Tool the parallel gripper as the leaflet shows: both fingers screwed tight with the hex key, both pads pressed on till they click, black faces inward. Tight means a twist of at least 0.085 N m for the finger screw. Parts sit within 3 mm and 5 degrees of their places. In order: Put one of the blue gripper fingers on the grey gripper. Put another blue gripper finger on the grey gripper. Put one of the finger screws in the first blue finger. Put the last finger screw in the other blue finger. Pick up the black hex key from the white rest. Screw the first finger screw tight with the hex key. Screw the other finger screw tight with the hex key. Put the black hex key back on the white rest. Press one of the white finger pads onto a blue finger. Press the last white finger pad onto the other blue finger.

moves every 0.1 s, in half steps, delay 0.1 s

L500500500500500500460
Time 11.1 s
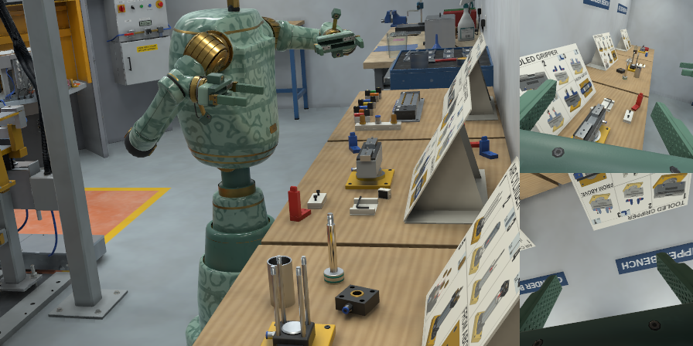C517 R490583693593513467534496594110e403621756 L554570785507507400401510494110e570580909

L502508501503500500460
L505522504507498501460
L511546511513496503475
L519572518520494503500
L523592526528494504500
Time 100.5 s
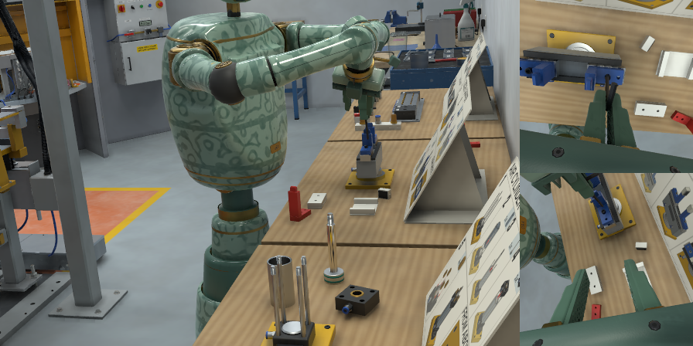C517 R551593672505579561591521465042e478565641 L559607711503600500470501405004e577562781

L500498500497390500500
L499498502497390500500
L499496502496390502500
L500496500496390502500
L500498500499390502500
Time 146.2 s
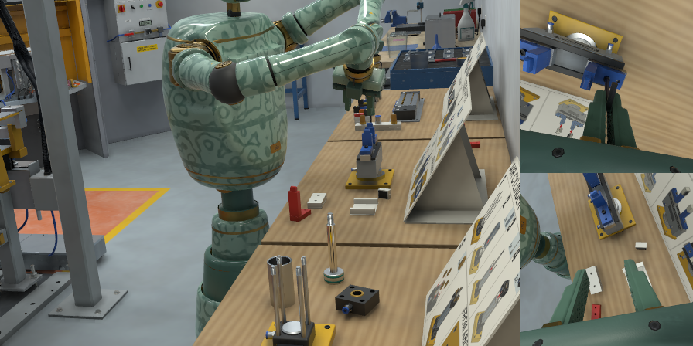C517 R551593672505579561591521465042e478565641 L567612741502600499528501596004e577527808

L498502503500612500500
L498502503501612498500
L498502503501612498500
L498502503500612500500
L498502503500612500500
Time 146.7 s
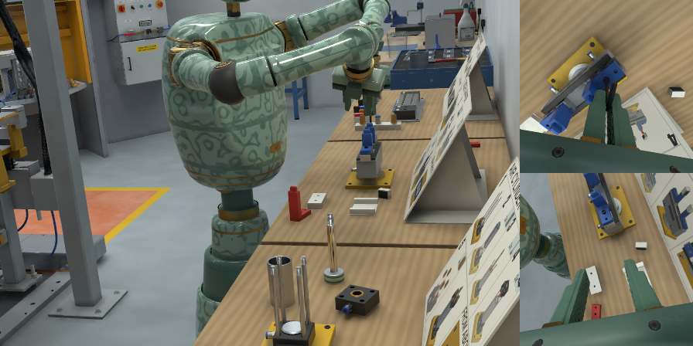C517 R551593672505579561591521465042e478565641 L567612741501600498597500525004e582539811

L498502503501612498500
L498500503501612498500
L498500503502612501500
L498500503502612501500
L498502503500614500500
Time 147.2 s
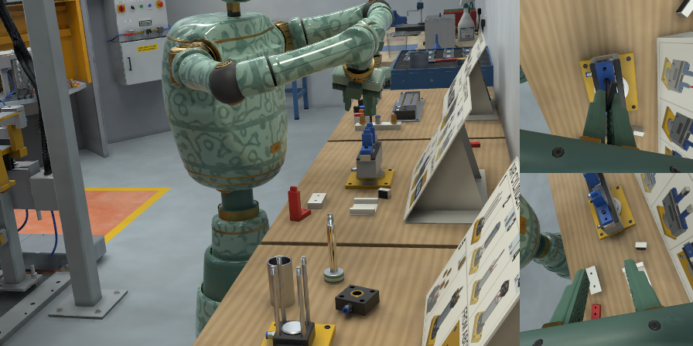C517 R551593672505579561591521465042e478565641 L567612741500600499571500430004e585549813

L496502505500612500500
L496502505502610501500
L496502505502612501500
L496502505502608501500
L496502505502582501500
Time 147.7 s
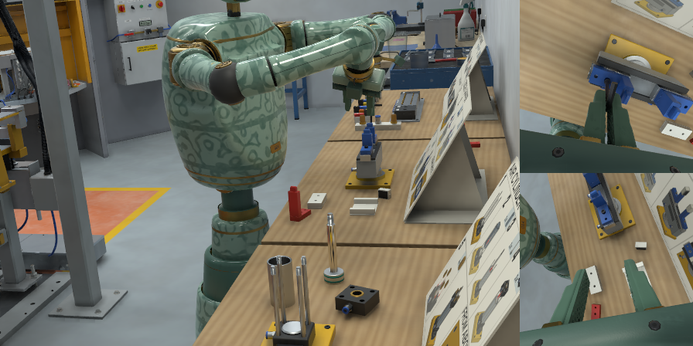C517 R551593672505579561591521465042e478565641 L567612741500600499476499403005e586559812

L496498505503550500500
L496490505
L499478504502498501500
L500472503501480498500
L500476500501464496500
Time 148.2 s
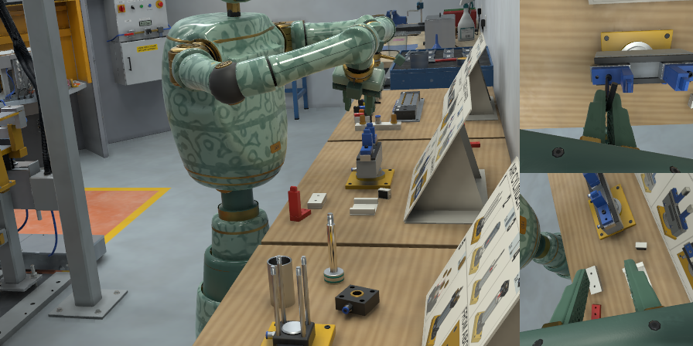C517 R551593672505579561591521465042e478565641 L567609742499600500451500413004e586561812

L500486497500436497500
L500494500500408500500
L500498500500394500500
L500498500500390500500
L500498500500390500500
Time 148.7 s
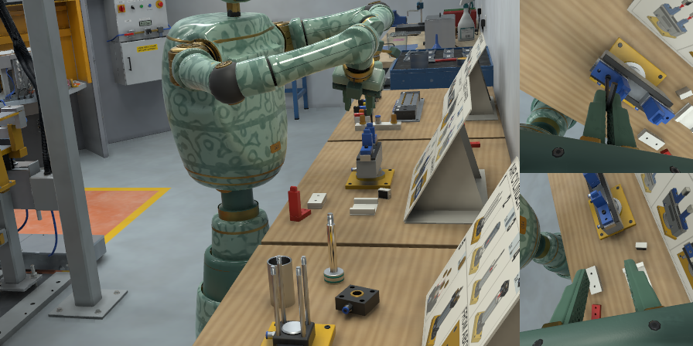C517 R551593672505579561591521465042e478565641 L567607741501600500523500403004e585551812

L499498502498390499500
L499498502498390499500
L500498500499392502500
L500498500499392502500
L498498499499390502500
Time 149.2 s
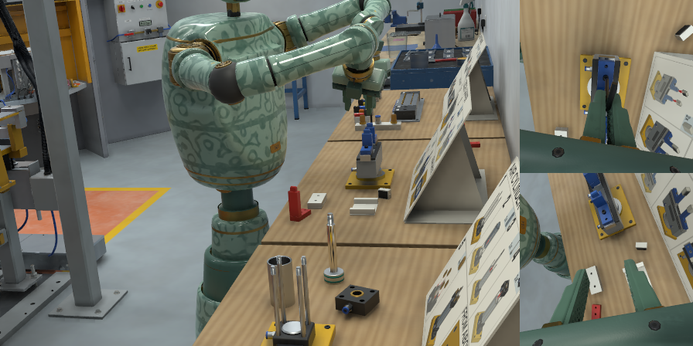C517 R551593672505579561591521465042e478565641 L567607742501600500595499469004e583540812

L497498500500390500500
L500498500500390500500
L500498500498390499500
L500498500497390500500
L499496502499390502500
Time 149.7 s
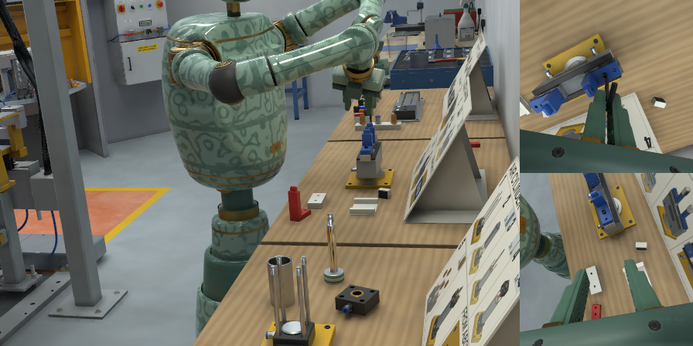C517 R551593672505579561591521465042e478565641 L567607741502600500576498565004e578529810

L499498502499390502500
L500498500499392502500e485478493
L500498500500392500500e494492498
L500498500500390500500e491488495
L500498500497398500500
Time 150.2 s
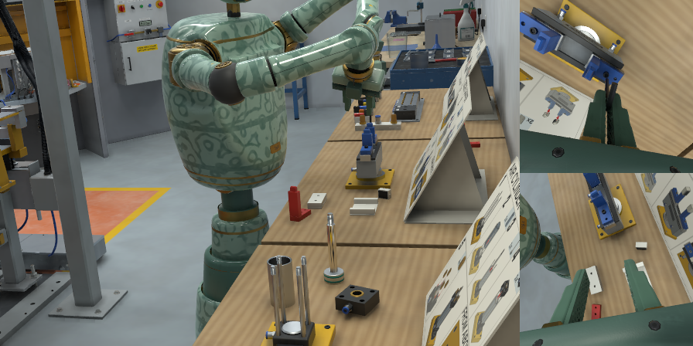C517 R551593672505579561591521465042e478565641 L567607742501600501483500599004e574522808

L497498500497436500500
L497498500500476500500
hold
hold
L499510502500504500500
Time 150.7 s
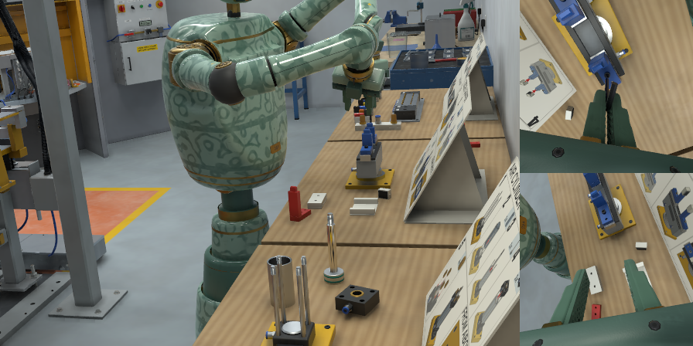C517 R551593672505579561591521465042e478565641 L567607741501600500447501585004e571518806

L499518502500506500500
L500518500
L500516500
L499514502
L497512500500508500500
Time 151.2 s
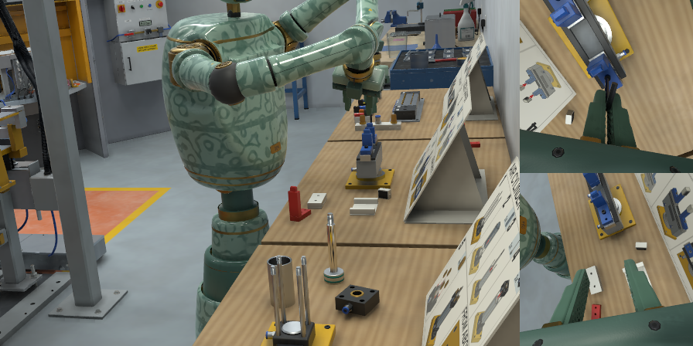C517 R551593672505579561591521465042e478565641 L567611741501600500449500586004e572520805

L497506500500546500500
L500502500500586500500
L499500502500606500500
L499500502498610499500
L497500500500612500500
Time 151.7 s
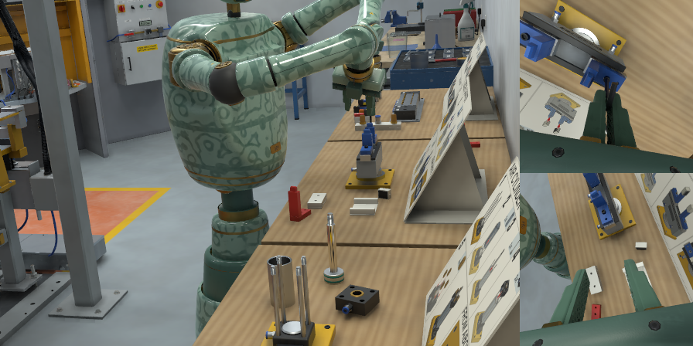C517 R551593672505579561591521465042e478565641 L567612741502600500510500599004e576527807

L497502500500612500500
L498502503500610500500
L498502503500610500500
L498502503502610501500
L498502503503610500500
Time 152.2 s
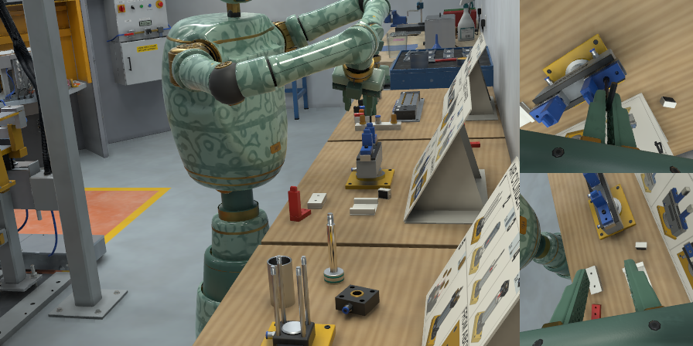C517 R551593672505579561591521465042e478565641 L567612741501600498586500551004e582539811

L498502503501610498500
L498502503500610500500
L498502503500612500500
L498502503500610500500
L498502503500610500500
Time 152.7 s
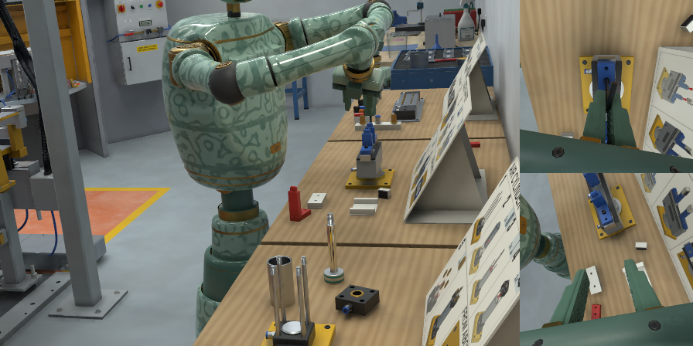C517 R551593672505579561591521465042e478565641 L567612741500600499582499443004e585549812

L498502503500612500500
L496502505502612501500
L496502505502610501500
L495502504502610501500
L496502505502606501500
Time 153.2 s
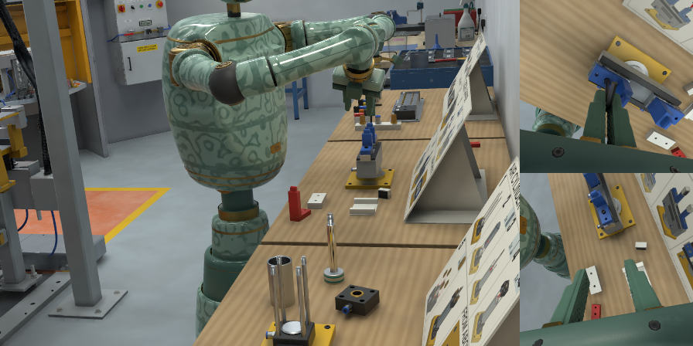C517 R551593672505579561591521465042e478565641 L567612741500600499494499400004e586559812

L496502505502582501500
L496500505502550501500
L496490505503518500500
L498480503503496500500
L499474502501480498500
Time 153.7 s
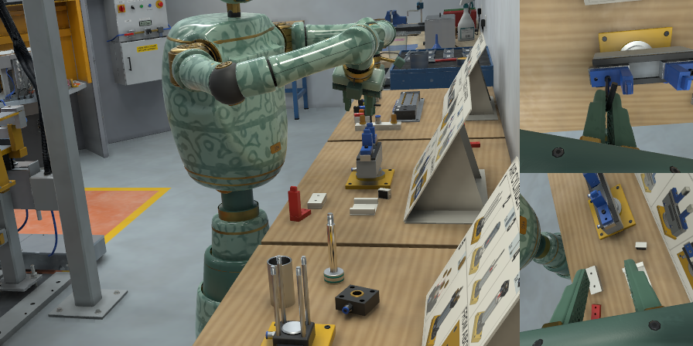C517 R551593672505579561591521465042e478566641 L567611742500600500446500416004e586564812

L501476498500464497500
L500484500500434497500
L500494500500406500500
L500498500500394500500
L500498500500392500500e496468502
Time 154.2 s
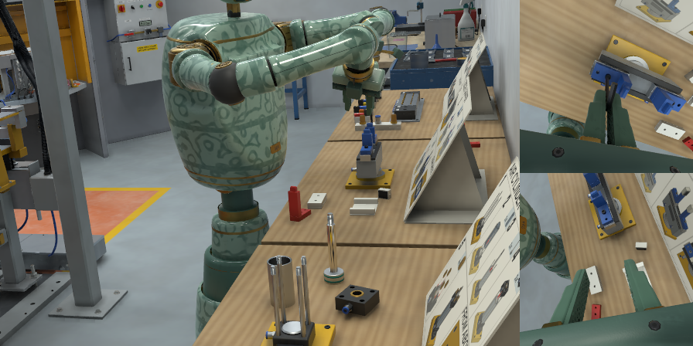C517 R551593672505579561591521465042e478565641 L567607741501600500501500400004e586555812

L498498499499390502500
L497498500499390502500
L499498502500390500500
L500498500500390500500
L500498500500390500500
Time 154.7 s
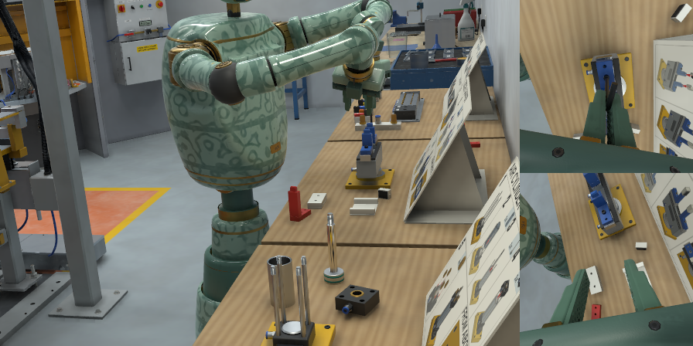C517 R551593672505579561591521465042e478565641 L567607741501600500586499448004e584545812

L500498500499390502500
L499498502499390502500
L499498502500390500500
L498498499500390500500
L498498499499392502500
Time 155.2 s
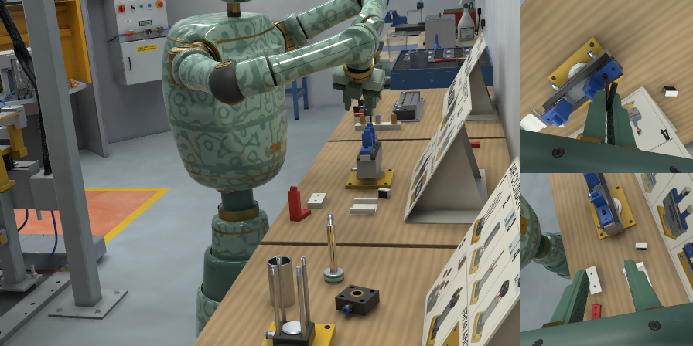C517 R551593672505579561591521465042e478565641 L567607742501600500589499546004e580534811

L500498500499390502500
L500498500499390502500
L500496500500392500500
L500496500500390500500e482470491
L500498500499390502500
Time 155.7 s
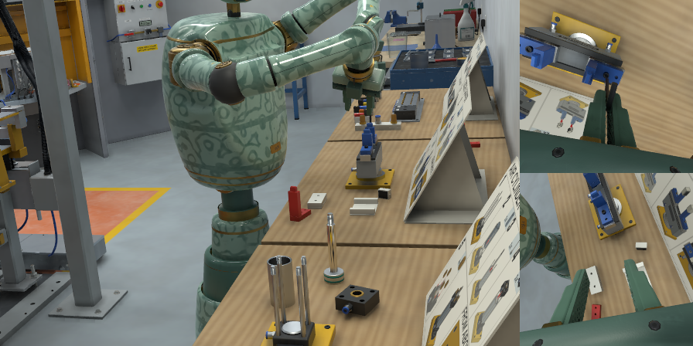C517 R551593672505579561591521465042e478565641 L567607741501600500516500599004e574523808

L499500502499398502500
L499498502500436500500
hold
hold
L500500500500500500500
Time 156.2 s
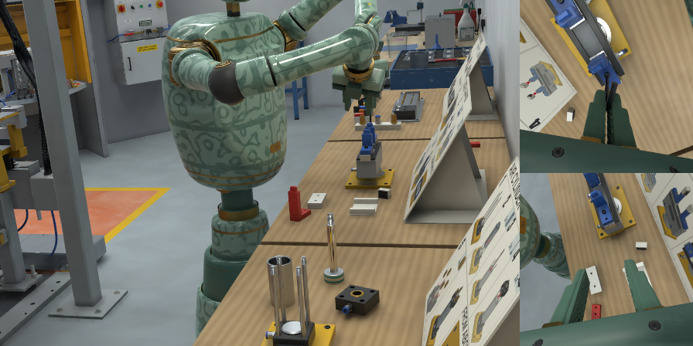C517 R551593672505579561591521465042e478565641 L567607741501600500449500586004e570517806

hold
L499502502
L499508502
L499516502
L499518502
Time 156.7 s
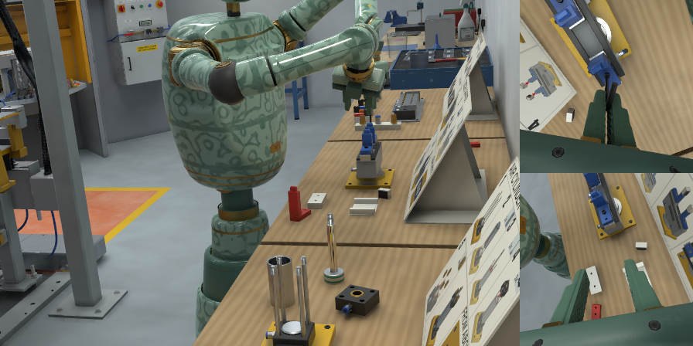C517 R551593672505579561591521465042e478565641 L567608741501600500449500586004e570518805

L500516500
L500514500
L499510502498508499500
L499506502498542499500
L497502500500580500500
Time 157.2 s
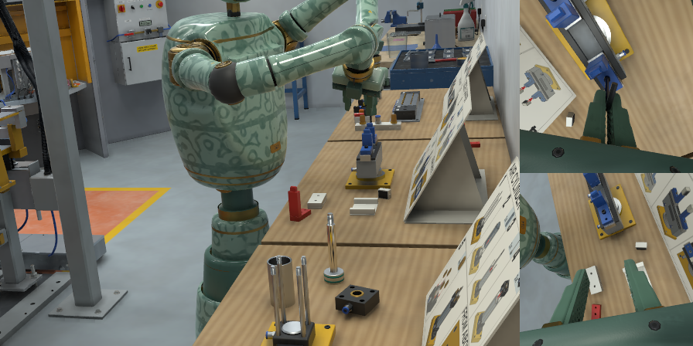C517 R551593672505579561591521465042e478565641 L567612742501600500451500587004e572520804

L498502499500598500500
L497502500500602500500
L499502502500602500500
L499504502500604500500
L499504502500602500500
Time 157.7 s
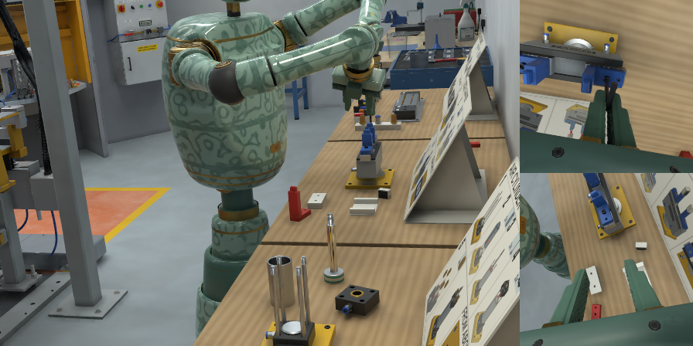C517 R551593672505579561591521465042e478565641 L567612741501600499533500594004e578530808

L498504503500604500500
L498504503500602500500
L498504503501602498500
L498504503501602498500
L498504503500604500500
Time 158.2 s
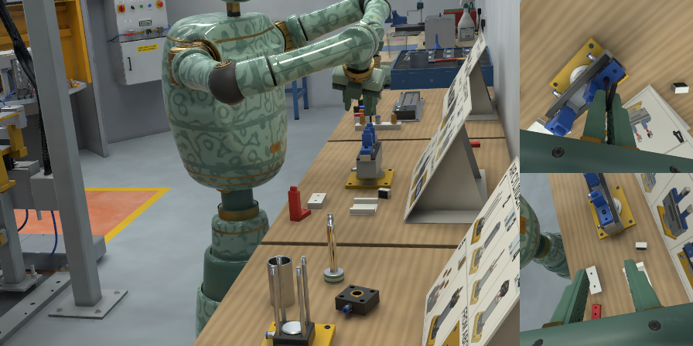C517 R551593672505579561591521465042e478565641 L567612741500600498596500528004e583540811

L498502503500602500500
L498500503500602500500
L498500503501602498500
L498500503500602500500
L498502503502602501500
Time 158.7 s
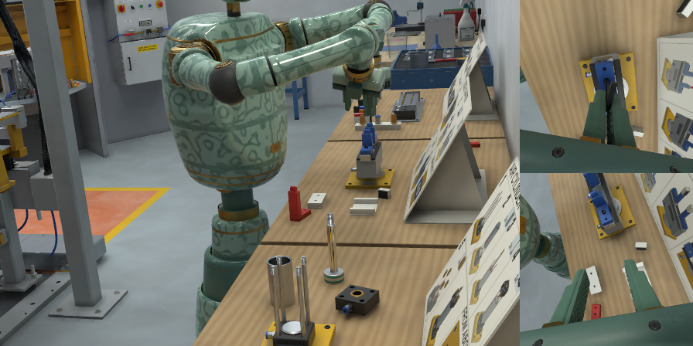C517 R551593672505579561591521465042e478565641 L567612741500600499572499431004e585550813

L498502503502602501500
L498502503500602500500
L496502505500602500500
L496502505502602501500
L496502505502602501500
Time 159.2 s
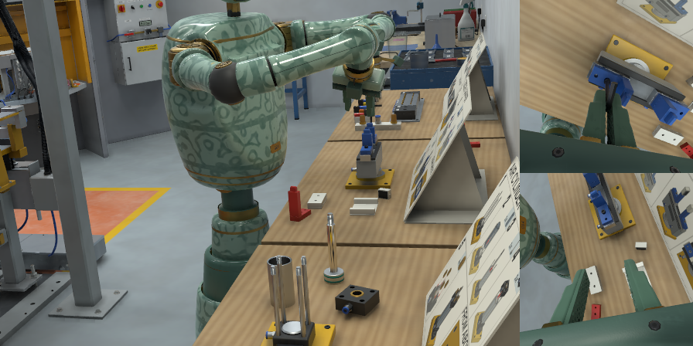C517 R551593672505579561591521465042e478565641 L567612741500600499485499401005e586559813

L496502505503602500500
L496500505503598500500
L499500504503582500500e499532494
L500500503502564501500
L500502503500546500500
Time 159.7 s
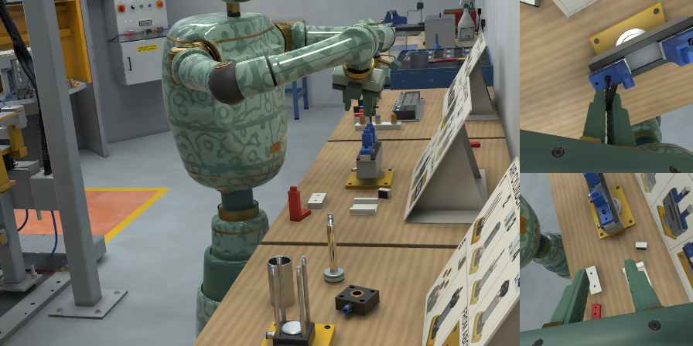C517 R551593672505579561591521465042e478565641 L567613741500600500416500446004e586568811

L500502503500532500500
L499500502501516498500
L499500502
hold
L500500503500500500500
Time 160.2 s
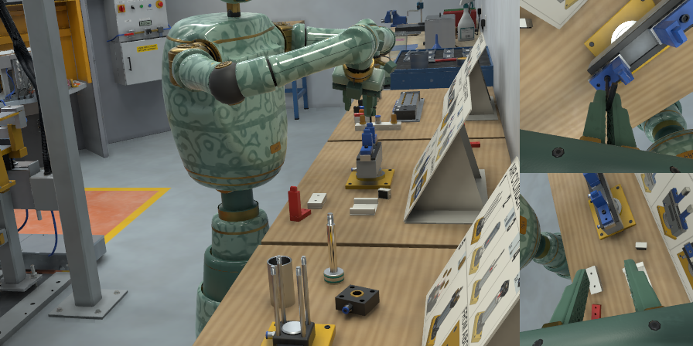C517 R551593672505579561591521465042e478565641 L567613741500600501407501463004e586570811

hold
L499500502502502501500
L499500502502514501500
L499500502500524500500
L499500502500526500500
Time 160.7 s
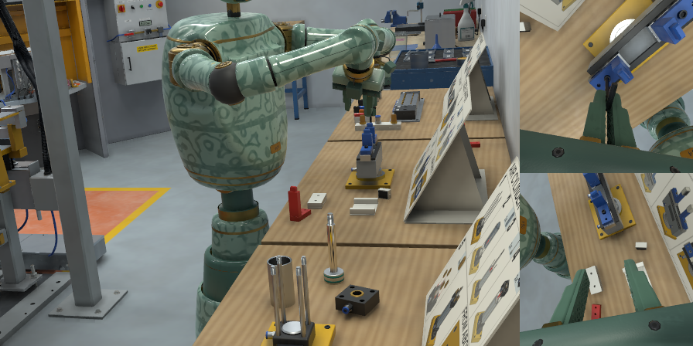C517 R551593672505579561591521465042e478565641 L567613741500600501405500470004e586571811

L499500502500524500500
L499500502500514500500
hold
hold
L499500502500528500500
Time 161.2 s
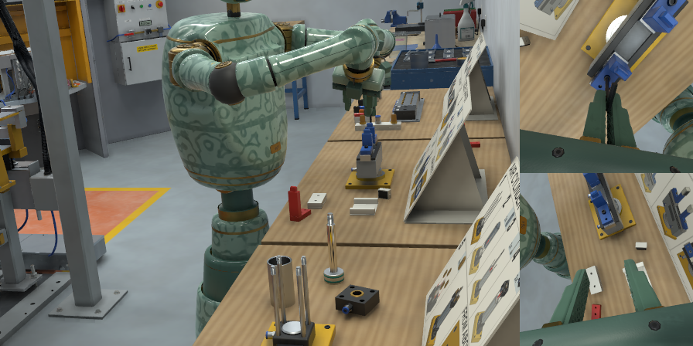C517 R551593672505579561591521465042e478565641 L567613742500600500401500483004e586572810

L499500502500556500500
L499500502500568500500
L499502502500568500500
L497502500500568500500e493530492
L497502500502564501500
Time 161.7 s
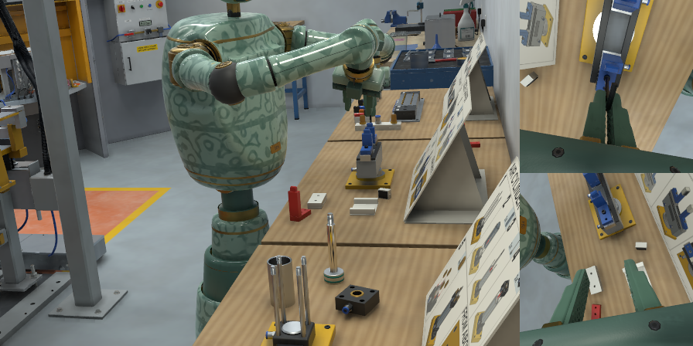C517 R551593672505579561591521465042e478565641 L567613742501600500406501534004e585576810

L497502500502550501500
L497502500500532503500
L496502502500516503500
hold
hold
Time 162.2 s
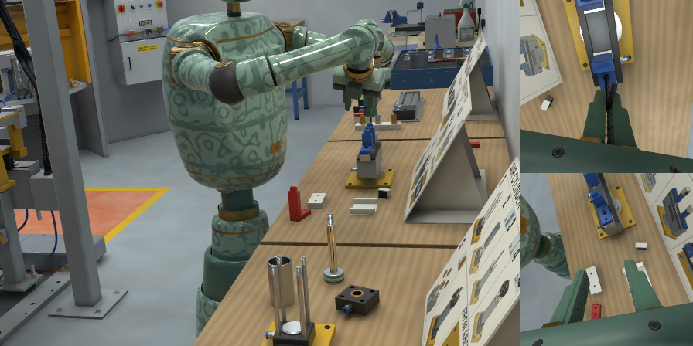C517 R551593672505579561591521465042e478565641 L568613741502600500422501563004e584580808

L494502501500512503500
L494502501500526503500
L494502501500528503500
L494502501500524503500
L494502501500514503500
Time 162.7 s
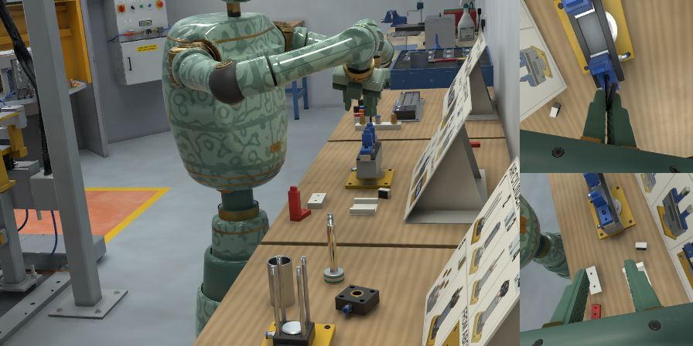C517 R551593672505579561591521465042e478565641 L568613741502600500433501575004e584582808

hold
hold
L497488500500494503500
L500478500500486503500
L497472500499478502500
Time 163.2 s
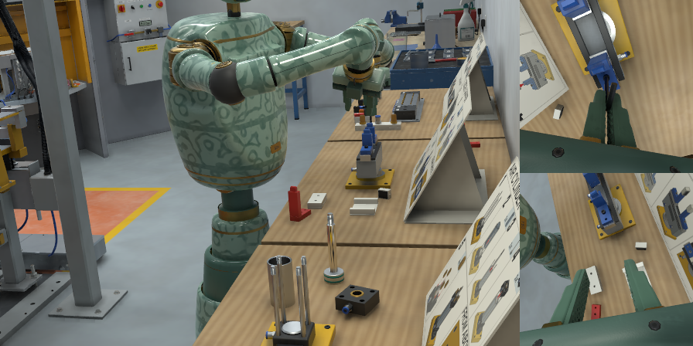C517 R551593672505579561591521465042e478565641 L568611741501600500434501576004e584582808

L493476502498466499500
L496484502498436499500e505474504
L500494500499410502500e505470506
L500498500499396502500
L500498500500394500500
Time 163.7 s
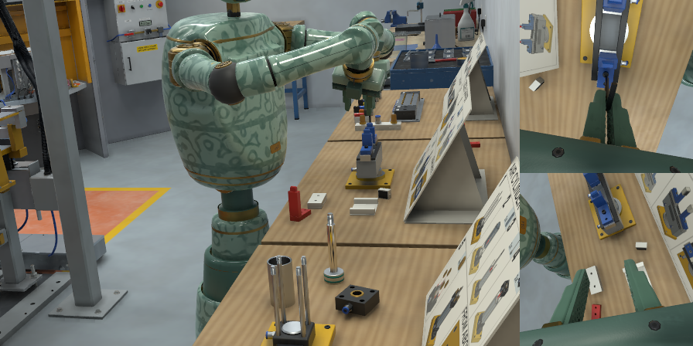C517 R551593672505579561591521465042e478565641 L567607741501600499407501538004e585573809

L499498502500396500500
L500498500499394502500e503468510
L500498500499394502500
L500498500500396500500
L500498500500396500500
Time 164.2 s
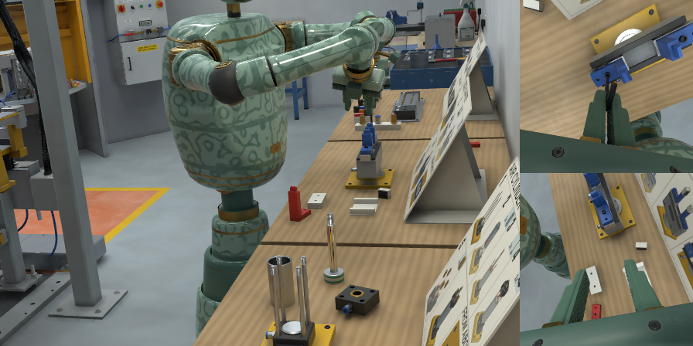C517 R551593672505579561591521465042e478566641 L567607741501600499423500436004e586563811

L497498500500392500500
L499498502500394500500
L499498502499394502500
L500498500499394502500
L500498500500394500500
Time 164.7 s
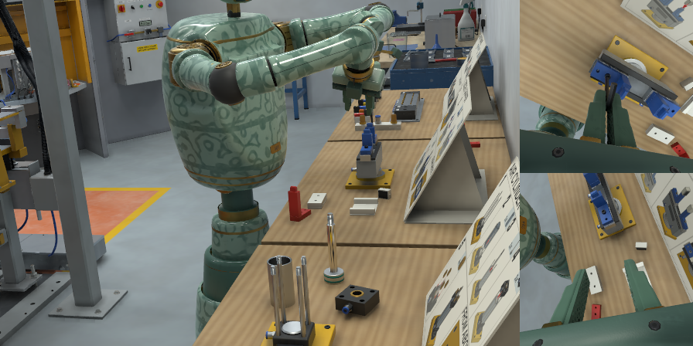C517 R551593672505579561591521465042e478565641 L567607741501600499512499401004e585552812

L500498500500396500500
L498498499499396502500
L497498500499394502500
L499498502499394502500
L500498500499394502500
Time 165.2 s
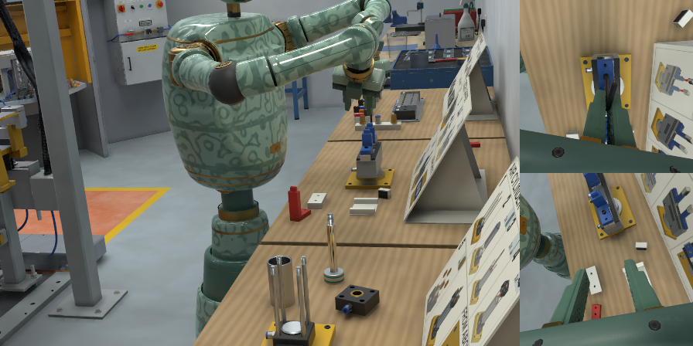C517 R551593672505579561591521465042e478565641 L567607741501600499589498455004e583542812

L500498500500394503500
L500498500500394503500
L500498500499394502500
L499498502499394502500
L497498500499394502500
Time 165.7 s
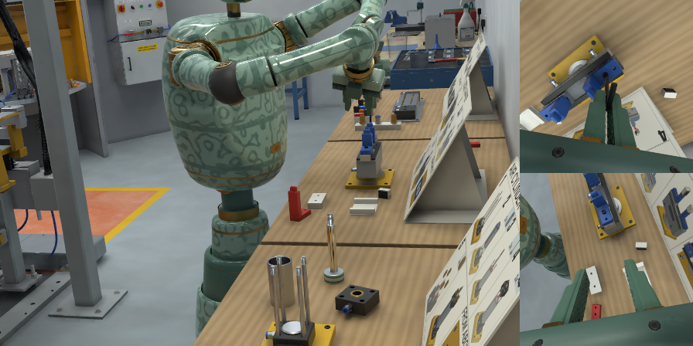C517 R551593672505579561591521465042e478565641 L567607741501600499586500550004e579531811

L498498499499394502500
L500498500499402502500
L500498500500438500500
L499498502500478500500
hold
